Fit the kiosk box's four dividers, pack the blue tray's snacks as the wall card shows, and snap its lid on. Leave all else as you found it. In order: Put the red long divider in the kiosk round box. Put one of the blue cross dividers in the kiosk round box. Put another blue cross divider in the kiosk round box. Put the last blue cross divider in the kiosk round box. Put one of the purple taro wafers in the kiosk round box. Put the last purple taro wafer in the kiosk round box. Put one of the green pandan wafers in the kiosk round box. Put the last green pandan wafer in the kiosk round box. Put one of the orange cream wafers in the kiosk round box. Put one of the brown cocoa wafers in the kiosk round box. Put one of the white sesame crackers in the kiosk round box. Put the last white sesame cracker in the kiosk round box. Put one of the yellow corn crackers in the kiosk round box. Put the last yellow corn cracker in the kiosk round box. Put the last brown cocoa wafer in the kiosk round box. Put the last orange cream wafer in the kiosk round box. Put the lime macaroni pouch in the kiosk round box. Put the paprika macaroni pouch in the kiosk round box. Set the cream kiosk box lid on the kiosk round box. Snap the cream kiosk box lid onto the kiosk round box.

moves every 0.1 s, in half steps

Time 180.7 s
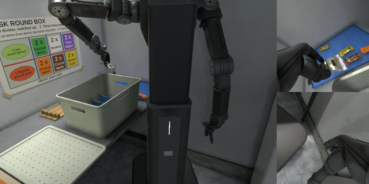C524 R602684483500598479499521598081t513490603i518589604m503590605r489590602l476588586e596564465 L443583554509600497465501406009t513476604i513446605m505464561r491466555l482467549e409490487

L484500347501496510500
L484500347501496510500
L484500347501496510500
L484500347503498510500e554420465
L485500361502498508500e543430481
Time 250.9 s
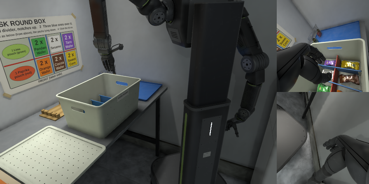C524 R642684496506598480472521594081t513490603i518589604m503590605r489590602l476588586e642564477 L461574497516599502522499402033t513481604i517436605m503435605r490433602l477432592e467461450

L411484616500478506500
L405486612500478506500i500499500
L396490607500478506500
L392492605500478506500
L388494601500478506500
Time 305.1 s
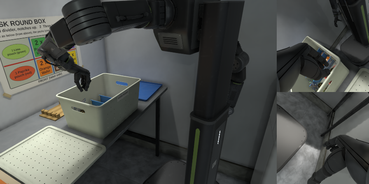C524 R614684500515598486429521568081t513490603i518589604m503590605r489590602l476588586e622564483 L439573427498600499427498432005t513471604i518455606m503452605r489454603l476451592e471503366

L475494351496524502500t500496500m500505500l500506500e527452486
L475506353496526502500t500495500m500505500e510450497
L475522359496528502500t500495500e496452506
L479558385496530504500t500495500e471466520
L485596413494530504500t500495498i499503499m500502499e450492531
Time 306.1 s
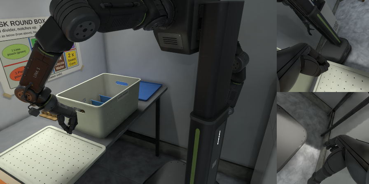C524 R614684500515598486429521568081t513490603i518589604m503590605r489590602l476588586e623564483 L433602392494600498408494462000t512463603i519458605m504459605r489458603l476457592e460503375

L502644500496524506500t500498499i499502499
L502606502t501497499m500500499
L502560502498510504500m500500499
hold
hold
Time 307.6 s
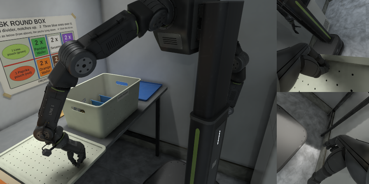C524 R614684500515598485429521568081t513490603i518589604m503590605r489590602l476588586e623564483 L434642392492600498404492472000t512465604i519459605m503459605r489458603l476457592e452533395

L512510495
L529502486
L545500477t500498499e514482465
L554498473e517480459
L558498470e519480459
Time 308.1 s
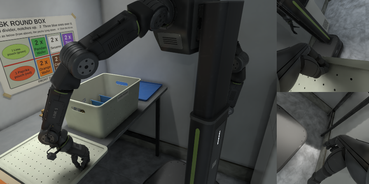C524 R614684500515598485429521568081t513490603i518589604m503590605r489590602l476588586e623564483 L439643389492600498404491472000t511466604i518460605m503459604r489458603l476457592e454533391

L558498470t501491496i500502499m500502499e520480463
L551498475t503477489i499509495m501505497
Lt506467480i498516491m501509495
L514484493t506468480
L500462502t506472482i497511493
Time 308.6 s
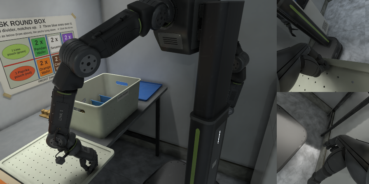C524 R614684500515598486429521568081t513490603i518589604m503590605r489590602l476588586e623564482 L447643385491600498404491472000t511459601i518464603m504458605r489458603l476457592e456529386

L496454504i498513492
L496462504t506476485i500511494m500510495
Lt504483490i500507497m499507497
Lt502491495i501502499m499505498
Lt502500499i504498501m498503500
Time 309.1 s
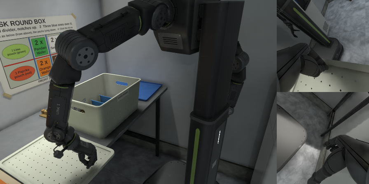C524 R614684500515598486429521568081t513490603i518589604m503590605r489590602l476588586e623564483 L447637385491600498404491472000t508459601i515463603m503456606r489458603l476457592e456523383

Lt502504501i505496502m500502500
L500492502t500503500
L500460502
L500422502t500502500
L500392502
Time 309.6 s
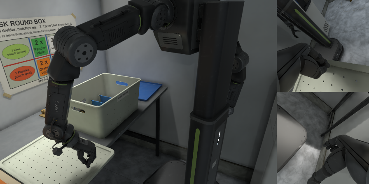C524 R614684500515598486429521568081t513490603i518589604m503590605r489590602l476588586e623564483 L447632385491600498404491472000t510462601i520460605m502457606r489458603l476457592e456519382

L502384500
L502412502
hold
L502480502
hold
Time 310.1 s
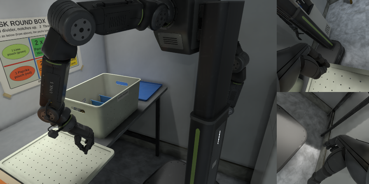C524 R614684500515598486429521568081t513490603i518589604m503590605r489590602l476588586e623564482 L447617385491600497404491472000t510462601i520459605m502457606r489458603l476457592e457504377

Lt500500501m500501499
Li499500500
B500503504
Lm501501499 B500510515
B500521531
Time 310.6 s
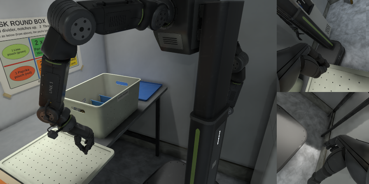C524 R612684500515598486428521566081t513490603i518589604m503590605r489590602l476588586e621564482 L447616383491600497405491470000t510462602i519459605m502457606r489458603l476457592e458504374

Li500501500 B500532547
B500541559
B500547568
L498502498 B499549573
B499549574
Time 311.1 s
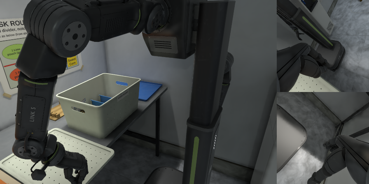C524 R589684494518598489416521550081t513490603i518589604m503590605r489590602l476588586e601564479 L452617344492600496413491451000t511462602i520459605m503457606r489458603l476457592e464504339

B499547569
B499541560
B499533548
B500522533
B501511517
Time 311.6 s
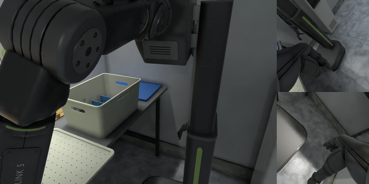C524 R569684484520598493408521533081t513490603i518589604m503590605r489590602l476588586e584564472 L464617310493600495425491435000t511462602i520459605m503457606r489458603l476457592e477504308

hold
hold
Lm500502500
hold
hold
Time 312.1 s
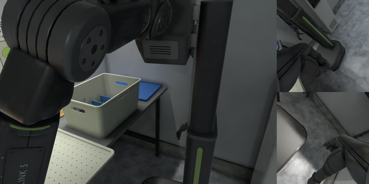C524 R568684484520598493407521532081t513490603i518589604m503590605r489590602l476588586e583564472 L465617310493600494425491434000t511462602i520459605m503457606r489458603l476457592e477504307

hold
hold
hold
Li499501500
hold
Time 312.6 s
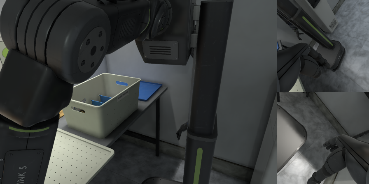C524 R568684484520598493407521532081t513490603i518589604m503590605r489590602l476588586e583564472 L465617310493600494425491434000t510462602i520459605m503457606r489458603l476457592e477504307

Li499502499
hold
Lm500501499
L499498510496504504500t500501500i500498501m500500499r500499500l500498500
L498500526491514513500t500509501i501491503m500492500r500492501l499492501
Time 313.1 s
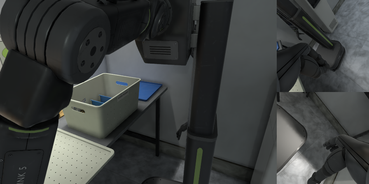C524 R568684484520598493407521532081t513490603i518589604m503590605r489590602l476588586e583564472 L465617310493600494425491435000t510463602i519461604m503457606r489458603l476456592e477504307

L495500544483524523500t500520501i501479503m499480502r500485500l499481501
L494500559480530529500t500524501i501476501m500481500r500476500l500479500
L492498565478532533500m501488499r500483499l501485499
L492498567480534535500t501509500i499492498m501492498r500491499l501492499
L490498569482534537500i499495498r500498499l501497499
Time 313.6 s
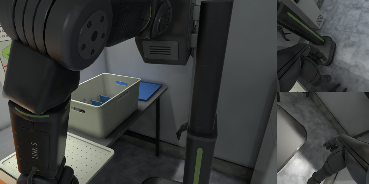C524 R568684484520598493407521532081t513490603i518589604m503590605r489590602l476588586e583564472 L463617319473595484418469452037t510486603i519436607m503437606r489435602l476434592e478500307

L490500569484534537500i499498499
L490504567486534539500t501500501m500499500
L490510565491534541500t501500501
L490516565495534540500
L490520563499532542500
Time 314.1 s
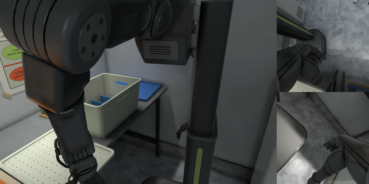C524 R568684484520598493407521532081t513490603i518589604m503590605r489590602l476588586e583564472 L461618331446583486421444475041t511488604i518434606m503434605r489434602l477433591e478502307

L490524561501532542500t501499500i499500500
L492526559501532544500
L492528559503532544500
L492530557503534544500t501500500
L490530557503534544500
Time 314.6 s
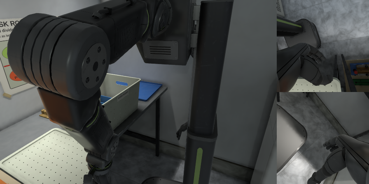C524 R568684484520598493407521532081t513490603i518589604m503590605r489590602l476588586e583564472 L458623343423564500436424490040t512487604i518434606m503434605r489434602l477433591e477512308

L491532555503534544500
L489532555505532544500
L491534553505532542500
L491534553505532542500
L491534553505534542500
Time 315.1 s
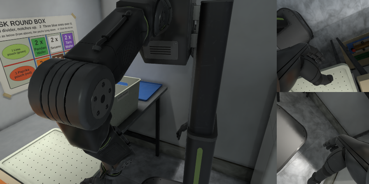C524 R568684484520598493407521532081t513490603i518589604m503590605r489590602l476588586e583564472 L456629354410539521460409500040t513487604i518434606m503434605r489434602l477433591e477527311

L489536553505534542500
L489538555505534542500
L489550553505532542500
L489570551505530540500e512596557
L491578543504524532500
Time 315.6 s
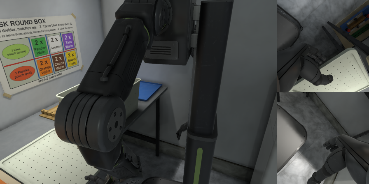C524 R568684484520598493407521532081t513490603i518589604m503590605r489590602l476588586e583564472 L454637365410512542488401502040t513487604i518434606m503434605r489434602l477433591e480543318

L494558530501516520500
hold
hold
hold
L500500502500500500500
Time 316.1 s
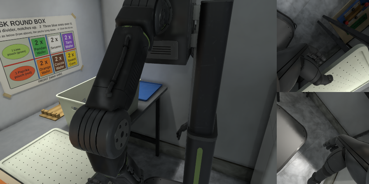C524 R568684484520598493407521532081t513490603i518589604m503590605r489590602l476588586e583564472 L453644369412503548497400502040t513487604i518434606m503434605r489434602l477433591e481551324

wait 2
L483508509502500504500
L465514518504500508500t500497500i500503500m500503500r500503500l500504500
L449516525507500510500t500495500i500506500m500505500r500505500l500506500
L446514527505500510500m500505500
L448510527t500499500i500501500m500501500r500503500
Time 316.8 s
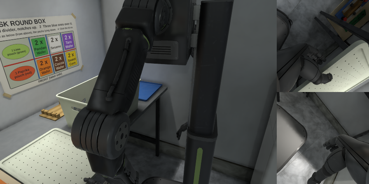C524 R568684484520598493407521532081t513490603i518589604m503590605r489590602l476588586e583564472 L447646372412498548501400499032t513483604i517439606m503438605r489438602l477438591e480554328

L452504527t500493499i500504499m500502499
L452500527t500499500i500501500m500502500
L456500527t500496500i500504500m500502500
L467500520t501490498i500506499m500504499
Lt500501500i500499500m501500500
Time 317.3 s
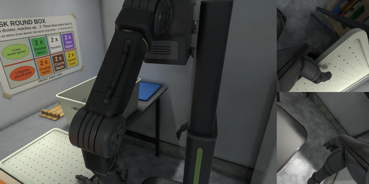C524 R568684484520598493407521532081t513490603i518589604m503590605r489590602l476588586e583564472 L438647377412497548503400498023t513478604i517444605m503441605r489439602l477438591e478556331

Lm500499500
Lt499502502i500501501m500501501r500502500l500503500
Lt500498501i500505500m500504500r500504500l500505500
Lt500496500m500505500r500504500l500505500
Lt500494500i500506500m500505500r500504500l500505500
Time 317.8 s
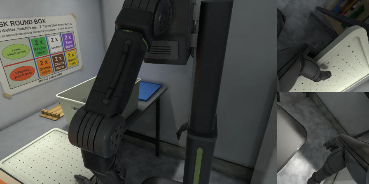C524 R568684484520598493407521532081t513490603i518589604m503590605r489590602l476588586e583564472 L437647377412497548503400499019t513477605i517446605m504444605r489443602l477443591e477556331

Li500505500m500505500r500504500l500505500
Lt500496500i500505500m500505500r500504500l500505500
Lt500495500i500506500m500505500r500504500l500505500
Lt500495500i500506500m500505500r500504500l500505500
Lt500495500i500506500m500505500r500504500l500505500
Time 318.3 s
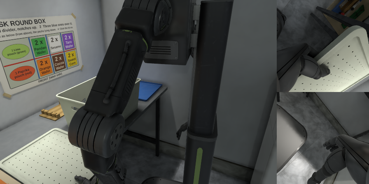C524 R568684484520598493407521532081t513490603i518589604m503590605r489590602l476588586e583564472 L437647377412497548503400499004t513470605i518454606m504452605r489449602l477450592e477556331

Lt500495500m500505500r500505500l500505500
Lt500499500m500505500r500505500l500505500
Lt501488495i499508497m500502498r500509500l500506500
Lt502477489i499514494m500504497r500508500
Lt504469483i498518491m500506495l501503500
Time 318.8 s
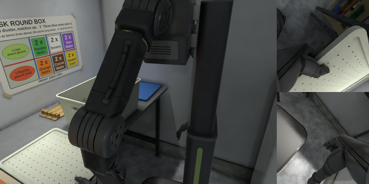C524 R568684484520598493407521532081t513490603i518589604m503590605r489590602l476588586e583564472 L437647377412497548503400499000t513468605i518457606m503456605r489457603l476457592e477556331

Lr501506498
Lt504468483m501506497r502506497l501502499
Li496517492m501506498r502507497
hold
Li497518491r501506497
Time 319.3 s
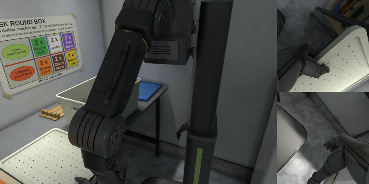C524 R568684484520598493407521532081t513490603i518589604m503590605r489590602l476588586e583564472 L437647377412497548503400499000t513467605i519458606m504457605r489457603l476458592e477556331

L500492500502500502500
L500480500504500506500
L500468500506500508500
L500462502507500510500
L500458502507500512500
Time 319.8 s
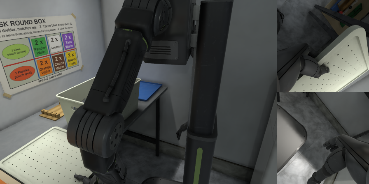C524 R568684484520598493407521532081t513490603i518589604m503590605r489590602l476588586e583564472 L437643377413493548506400497000t513467604i518457606m503457605r489458603l476459592e477555329

L500454502507500512500
L500446502507500512500
L500434500
L498422498t503470484i498520490r502507497
L496414494
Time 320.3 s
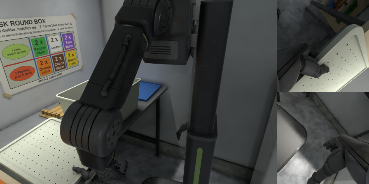C524 R568684484520598493407521532081t513490603i518589604m503590605r489590602l476588586e583564472 L437632377413488548511401494000t513466604i518456606m503457605r489458603l477459591e477548324

L494408492
L493406490
L493420490
L496446494
hold
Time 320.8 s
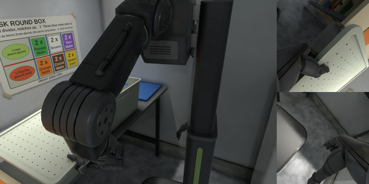C524 R568684484520598493407521532081t513490603i518589604m503590605r489590602l476588586e583564472 L436616375413488548511401494000t513466604i517456606m503457605r489458603l477459591e476536316

hold
hold
hold
L500454502
L500408502
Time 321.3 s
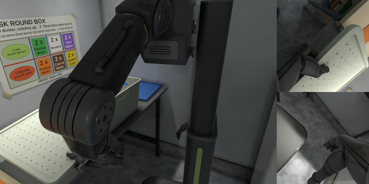C524 R568684484520598493407521532081t513490603i518589604m503590605r489590602l476588586e583564472 L436614375413487548511401494000t513466604i517456606m503457605r489458603l477459591e476534315

L500370502
L500356502
L500352502
L500358504
L500396504
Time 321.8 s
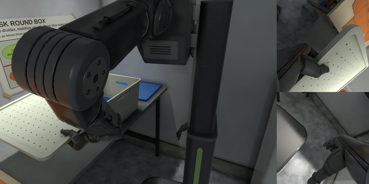C524 R568684484520598493407521532081t513490603i518589604m503590605r489590602l476588586e583564472 L436587375413488548511401494000t513466604i517456606m503457605r489458603l477459591e476513308

L500440504
Lm500505498r501507496
hold
hold
hold
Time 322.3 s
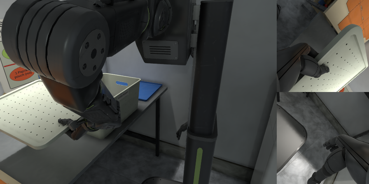C524 R568684484520598493407521532081t513490603i518589604m503590605r489590602l476588586e583564472 L436580375413487548511401494000t513466604i517456606m503457605r488459602l477459591e477506307

B500504495
B499513481
Lt502471485r503508496 B498526463
B498535450
B499537448
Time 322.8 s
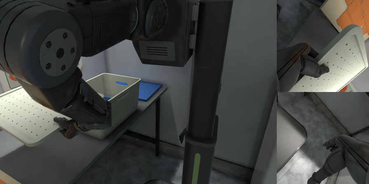C524 R571684473519598491411521540081t513490603i518589604m503590605r489590602l476588586e585564459 L430580377418487556511401493000t513466604i517456606m503457605r490458602l477459591e465507304

Lr501507496 B499531457
L498498506502500502500 B499518474
hold
hold
hold
